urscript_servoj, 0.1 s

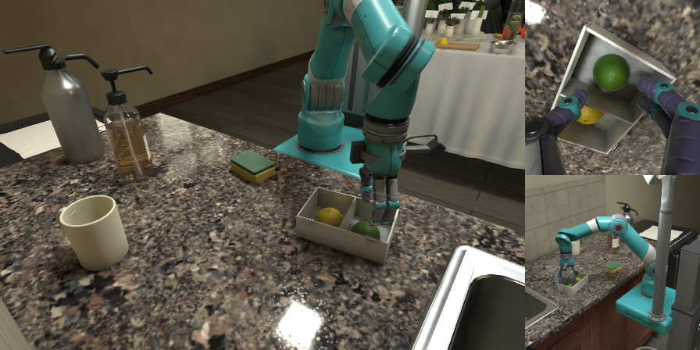R joints -41 33 77 -24 82 -25, 397 296 66, 0 0 -100, 74 67 0, 44, tips 0 -29 122, 10 29 123, -10 29 123. Torso joints 521. Camera 829 437 389, -65 -56 -52, -64 77 -4
servoj([-0.7187, 0.5823, 1.3422, -0.4111, 1.4379, -0.4340])
rq_move(150)
set_thumb([0.000, -0.029, 0.122])
set_index([0.010, 0.029, 0.123])
set_middle([-0.010, 0.029, 0.123])
set_torso([0.521])

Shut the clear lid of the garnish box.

servoj([-0.7186, 0.5784, 1.3053, -0.4317, 1.4933, -0.4553])
rq_move(149)
